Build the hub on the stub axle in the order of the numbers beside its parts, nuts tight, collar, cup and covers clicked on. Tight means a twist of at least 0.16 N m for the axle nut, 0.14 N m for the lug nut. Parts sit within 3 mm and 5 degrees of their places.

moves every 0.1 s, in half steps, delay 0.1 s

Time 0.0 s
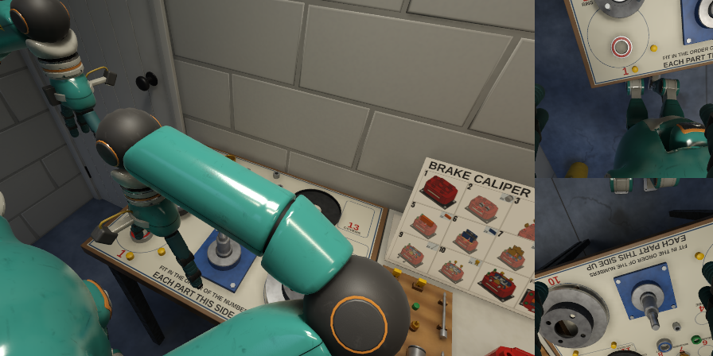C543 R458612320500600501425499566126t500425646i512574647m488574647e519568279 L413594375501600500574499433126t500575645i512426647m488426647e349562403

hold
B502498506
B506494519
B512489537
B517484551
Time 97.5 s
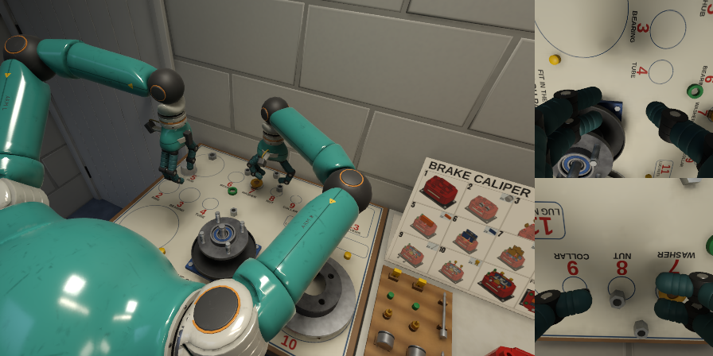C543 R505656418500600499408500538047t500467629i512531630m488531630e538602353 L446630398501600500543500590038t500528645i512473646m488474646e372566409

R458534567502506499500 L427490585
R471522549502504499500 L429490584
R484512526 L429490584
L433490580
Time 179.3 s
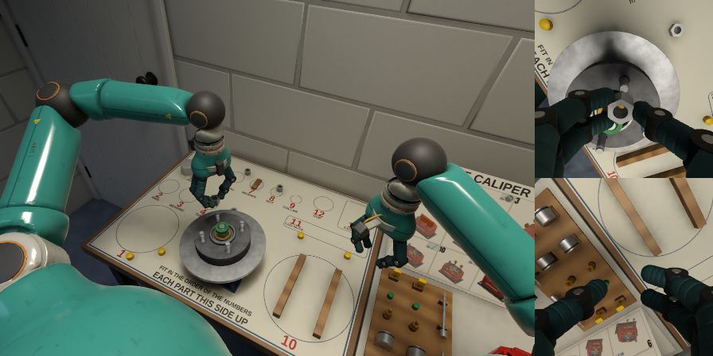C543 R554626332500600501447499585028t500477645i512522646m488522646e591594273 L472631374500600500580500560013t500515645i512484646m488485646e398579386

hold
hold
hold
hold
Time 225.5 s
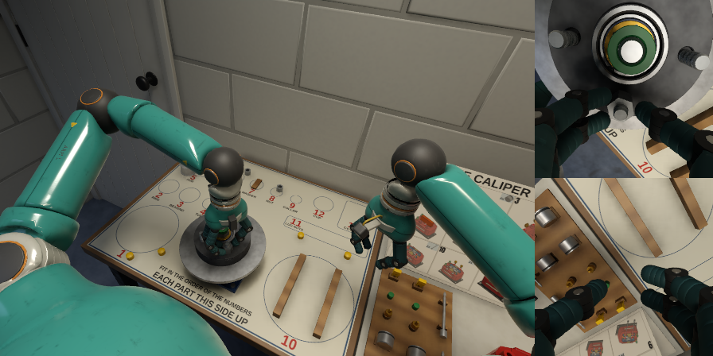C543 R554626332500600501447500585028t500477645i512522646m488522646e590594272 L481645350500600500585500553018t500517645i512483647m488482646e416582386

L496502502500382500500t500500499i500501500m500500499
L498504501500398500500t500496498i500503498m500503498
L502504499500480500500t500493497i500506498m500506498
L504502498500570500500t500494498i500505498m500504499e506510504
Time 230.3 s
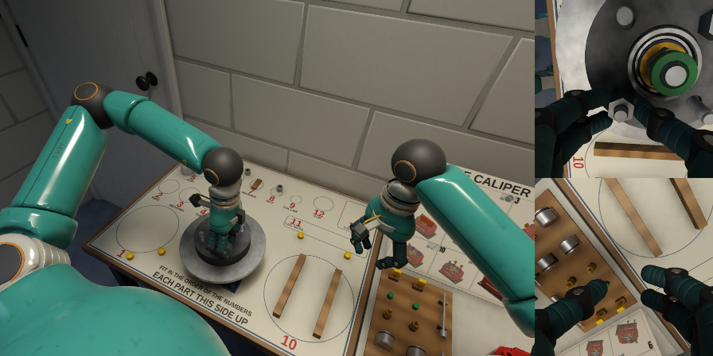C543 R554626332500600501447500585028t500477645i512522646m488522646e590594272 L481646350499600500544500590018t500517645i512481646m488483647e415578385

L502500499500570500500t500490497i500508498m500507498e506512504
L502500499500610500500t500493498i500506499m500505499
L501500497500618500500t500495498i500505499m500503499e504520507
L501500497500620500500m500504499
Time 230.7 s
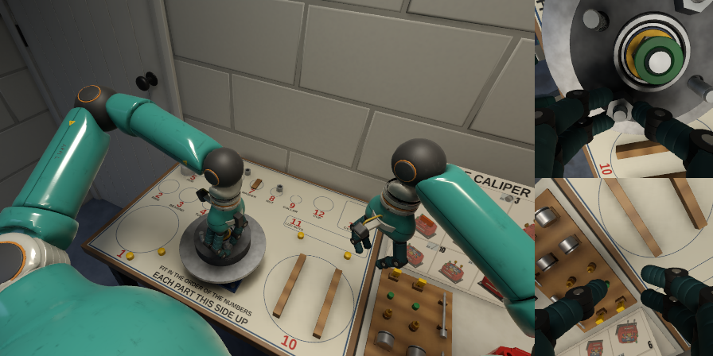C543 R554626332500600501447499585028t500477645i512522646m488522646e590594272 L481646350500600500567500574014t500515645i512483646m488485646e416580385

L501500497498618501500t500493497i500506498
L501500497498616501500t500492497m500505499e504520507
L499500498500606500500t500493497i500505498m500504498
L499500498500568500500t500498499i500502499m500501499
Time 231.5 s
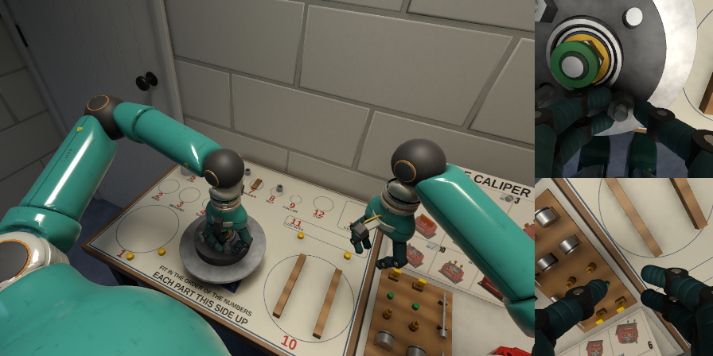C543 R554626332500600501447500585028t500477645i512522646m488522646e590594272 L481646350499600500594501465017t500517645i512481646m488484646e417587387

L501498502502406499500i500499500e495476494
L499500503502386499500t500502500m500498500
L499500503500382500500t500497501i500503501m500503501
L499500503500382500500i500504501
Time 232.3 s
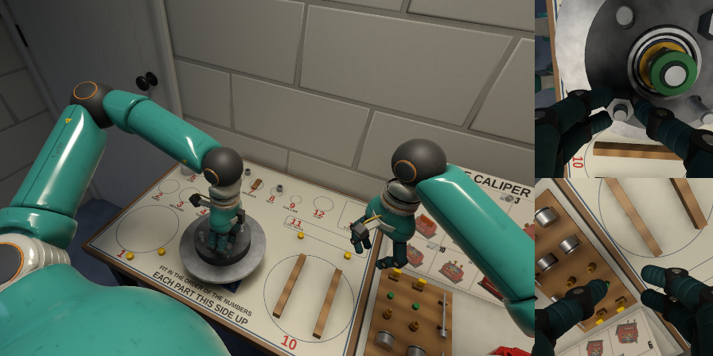C543 R554626332500600501447499585028t500477645i512522646m488522646e590594272 L481646351500600500535500594017t500517646i512484647m488483647e415578384

L502502499500570500500t500491496i500506497m500508497
L504500498500610500500t500493497i500503499m500506498e508522507
L503500496500618500500i500504499m500507498
L503500496498618501500t500492497m500508498
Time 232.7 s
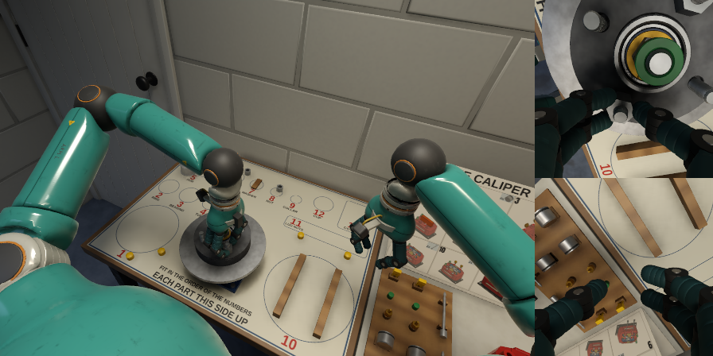C543 R554626332500600501447500585028t500477645i512522646m488522646e590594272 L481646350500600500567500574014t500515645i512486646m488484646e415580385

L501500497498620501500t500491496i500505498m500509497e504522507
L500500496500618500500
L500498496500606500500t500493498i500504499m500507498
L501498497498566501500t500498499i500501500m500502499
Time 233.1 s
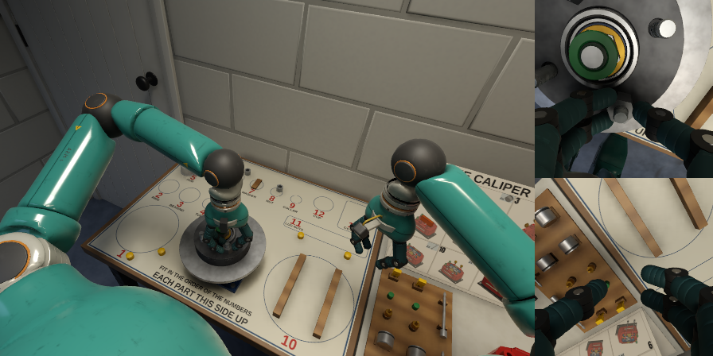C543 R554626332500600501447500585028t500477645i512522646m488522646e590594272 L481646350499600500599501484013t500515645i512486645m488484646e417585387

L499498498500524500500t500501500i500499500m500499500
Lt500502500i500498500m500498500
L499498498500494500500t500503500i500496500m500497500
L500498500500452500500i500497500e497482495
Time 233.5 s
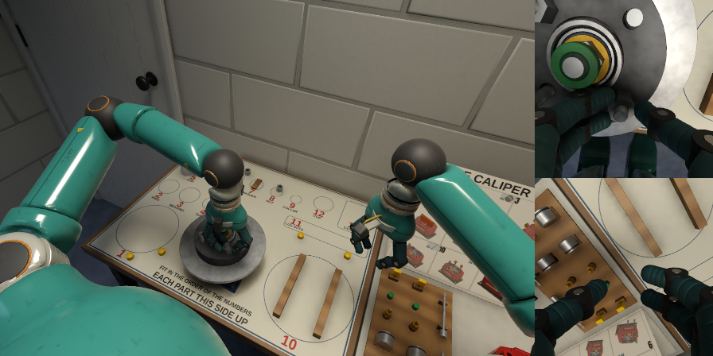C543 R554626332500600501447500585028t500477645i512522646m488522646e590594272 L481646350499600500594501465018t500518645i512484646m488482647e417587387

L501498502500406500500
L499498503500386500500
L499500503502384499500t500496501i500499501m500505500
L499500503502382499500e494474492
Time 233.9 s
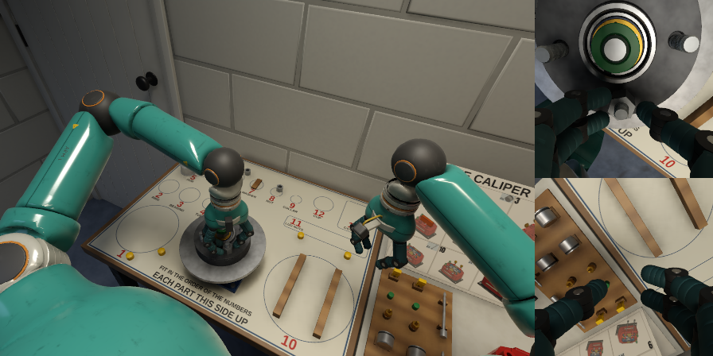C543 R554626332500600501447500585028t500477645i512522646m488522646e590594272 L481645350499600500594501533021t500519645i512482646m488480647e416583386

L499500503500382500500t500495500m500505500
L496502502500382500500t500498499i500502500m500501500
L496504502500390500500t500495497i500505498m500504498
L498502501500432500500t500491496i500508497m500507497e498482492
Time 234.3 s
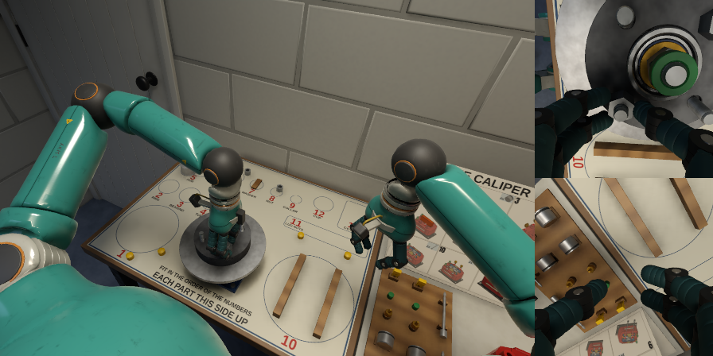C543 R554626332500600501447500585028t500477645i512522646m488522646e590594272 L481646350500600500534500594017t500516646i512481647m488484647e415578385

Lt500490496m500507497
Lt500490496i500507498m500507497
L498500501500500500500t500494498i500505499m500504499
L500500500500508500500t500492497i500506498m500505498
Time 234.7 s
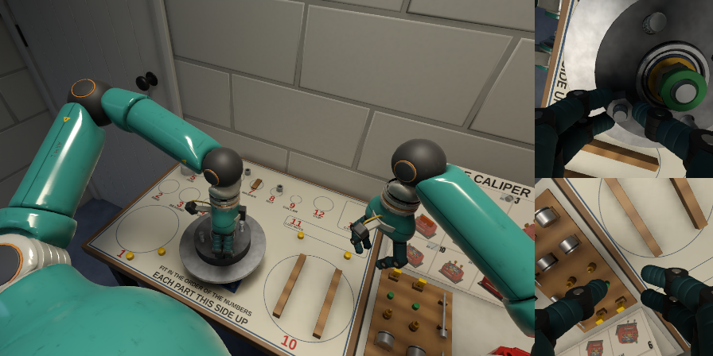C543 R554626332500600501447500585028t500477645i512522646m488522646e590594272 L481646351500600500515500599014t500515645i512483646m488485646e415576384

L500500500500550500500t500491497i500507498m500506498
L502500499500594500500t500492497
L501500497500614500500t500494498i500505499m500504499
L501500497500618500500e505518506
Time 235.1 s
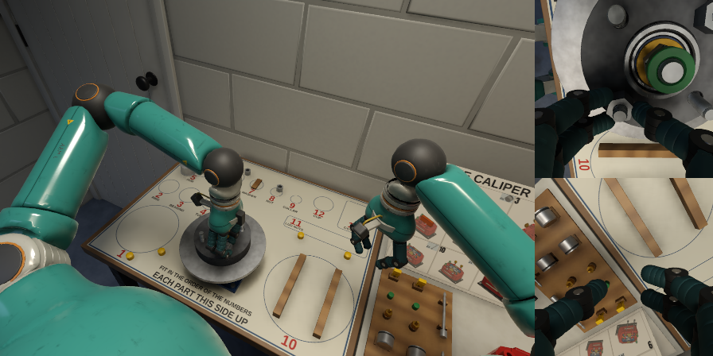C543 R554626332500600501447500585028t500477645i512522646m488522646e590594272 L481646350500600500558500581014t500515645i512483646m488485646e415579385

L501500497498618501500
L501500497498618501500t500492497i500507498m500505498
L499500498500616500500t500491496i500508497m500506498
L499500498500608500500t500493497i500506498m500505498e501518506
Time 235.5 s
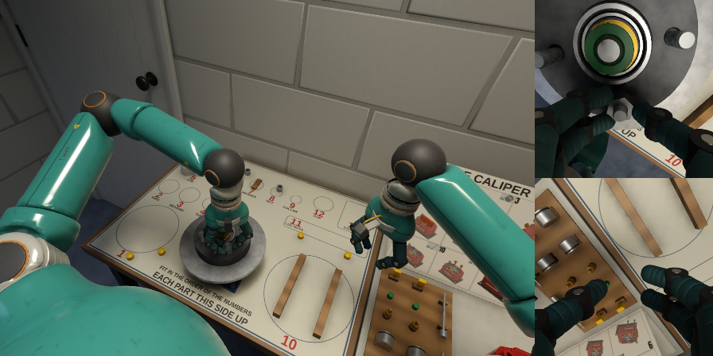C543 R554626332500600501447500585028t500477645i512522646m488522646e590594272 L481646350499600500600501505014t500515645i512483646m488486646e417584386

L500498500500568500500t500498499i500502499m500501499
L500496500500524500500t500501500i500499500m500499500
Lt500502500i500497500m500497500
L501498502500494500500t500503500i500496500m500496500
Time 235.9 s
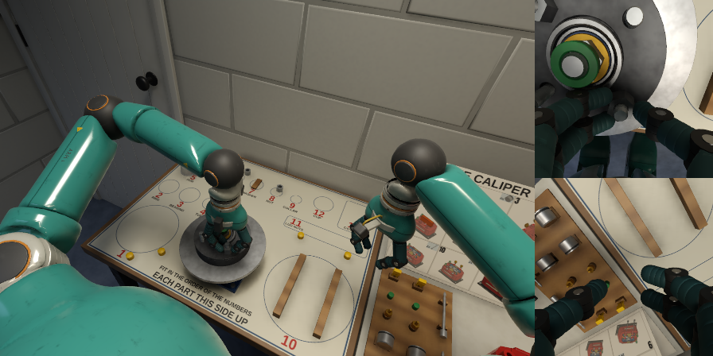C543 R554626332500600501447500585028t500477645i512522646m488522646e590594272 L481646350499600500594501465015t500516645i512482646m488485646e417586387

L501500502500452500500t500503500
L499500503500406500500i500499500
L499500503500386500500t500502500i500501500e495472491
L499500503502382499500t500496500i500504500m500503501
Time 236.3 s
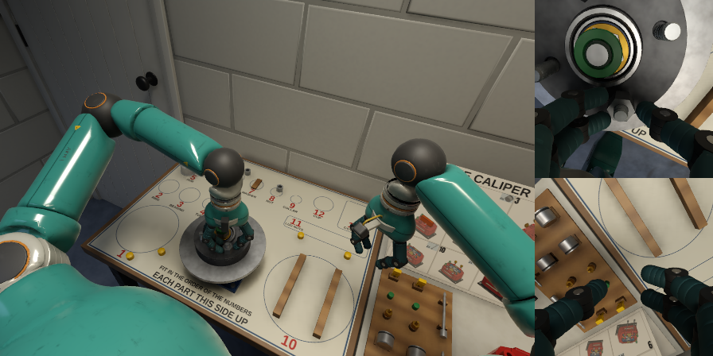C543 R554626332500600501447500585028t500477645i512522646m488522646e590594272 L481646350499600500599501511022t500519645i512479646m488481646e417585387

L499498503502382499500i500505500
L498500501500384500500m500504500
L498502501500382500500t500499500i500505500m500504500
L496504502500398500500t500498499i500501499m500502499e497478490
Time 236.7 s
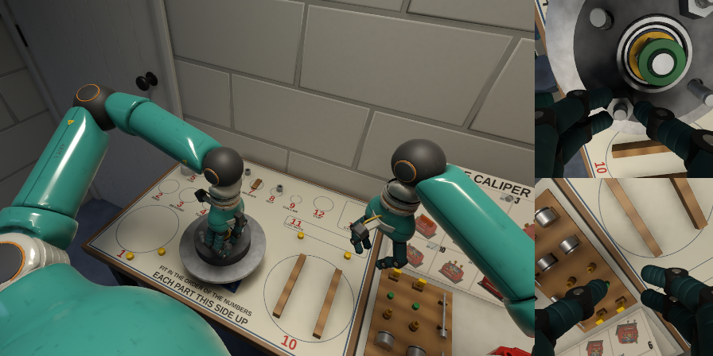C543 R554626332500600501447500585028t500477645i512522646m488522646e590594272 L481645350500600500563500578017t500517646i512483647m488483647e415579385

L500502500500482500500t500493497i500503499m500505498
L502500499500570500500t500490496i500504498m500509496
L502500499500610500500t500493497i500503499m500507497
L504500498500618500500t500493498m500507498e504518507
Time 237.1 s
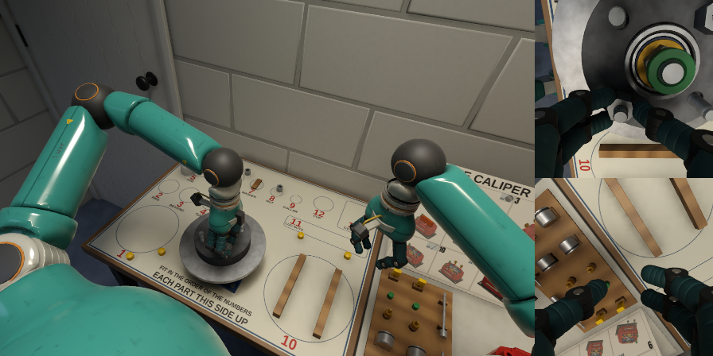C543 R554626332500600501447500585028t500477645i512522646m488522646e590594272 L481646351499600500559500581014t500515645i512485646m488484647e415579385

L503500496500618500500t500492497i500503499m500508497
L501500497498618501500t500491497i500504499m500509497
L501500497498616501500t500490496i500505498m500510496
L500500496500606500500t500493498i500503499m500508498e503516505
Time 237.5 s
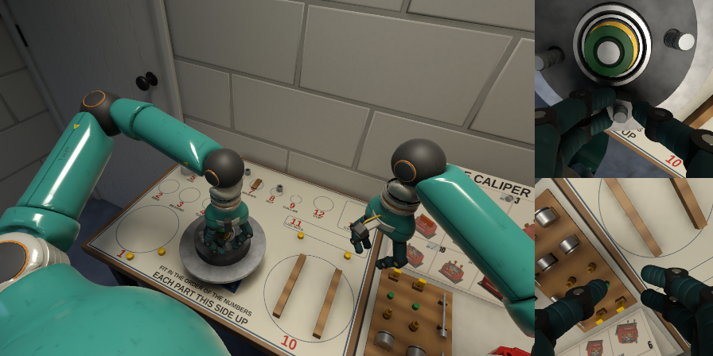C543 R554626332500600501447500585028t500477645i512522646m488522646e590594272 L481646350499600500600501505014t500515645i512485646m488483647e416584386

L498498496500566500500t500498499i500501499m500503499
L499496498500524500500t500501500i500499500m500499500
L500498500500506500500t500502500i500497500m500498500
L500498500500494500500t500503500i500496500m500497500
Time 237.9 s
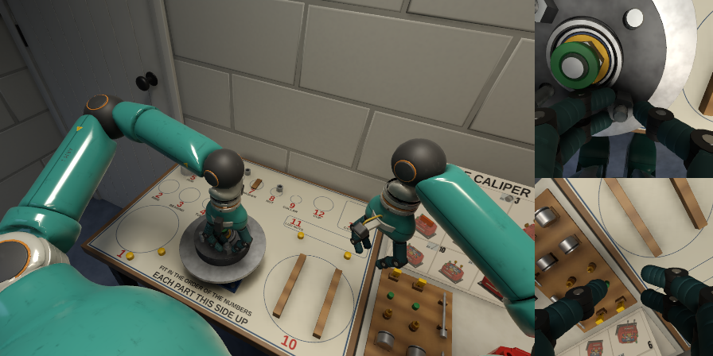C543 R554626332500600501447500585028t500477645i512522646m488522646e590594272 L481646350499600500594501465016t500516645i512484646m488482647e417586387

L500498500500452500500i500497500
L499498503500406500500i500499500
L499500503500386500500t500502500i500499501
L499500503500384500500t500496500i500502501m500505500e495474491
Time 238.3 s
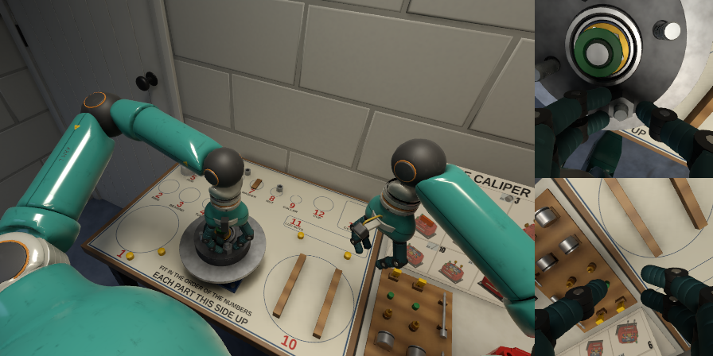C543 R554626332500600501447500585028t500477645i512522646m488522646e590594272 L481645350499600500599501511021t500519645i512481646m488480647e416585387

L499500503502382499500i500503501m500506500
L499500503502380499500t500495500i500505500
L498502501500382500500t500499500i500501500m500502500
L498504501500398500500t500496499i500503499m500505498e497476490
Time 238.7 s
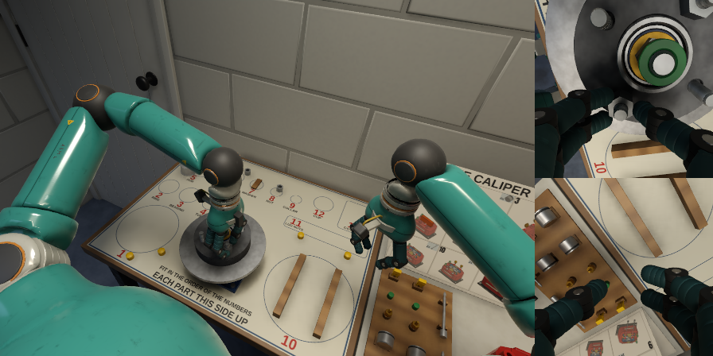C543 R554626332500600501447500585028t500477645i512522646m488522646e590594272 L481645350500600500563500578016t500516646i512484647m488483648e415579385

L500502500500482500500t500492497i500505498m500508497
L502500499500570500500t500493497i500505498m500507497
L502500499500610500500t500492497i500506498m500507498
L502500499498618501500e505524509
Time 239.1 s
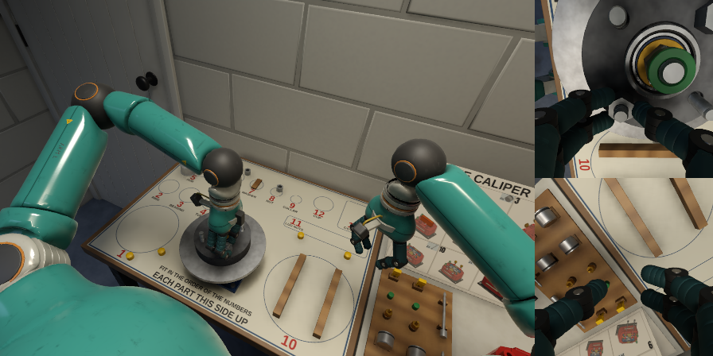C543 R554626332500600501447500585028t500477645i512522646m488522646e590594272 L481646350500600500558500581014t500515645i512484646m488484647e415578385

L502500499498618501500i500506498m500507498
L501500497500618500500t500491497i500507498m500508497
L501500497500618500500t500490496m500509497e505520506
L501500497500606500500t500492497i500506498m500507497
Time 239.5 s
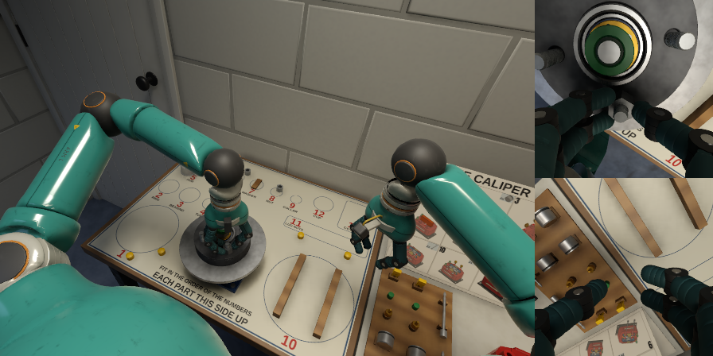C543 R554626332500600501447500585028t500477645i512522646m488522646e590594272 L481646350499600500600501505013t500515645i512485646m488485647e416584386

L501498497500566500500t500497499i500502499m500502499
L500496500500524500500t500501500i500499500m500499500
L500498500t500503500i500498500m500498500
L500498500500494500500t500504500i500496500m500497500
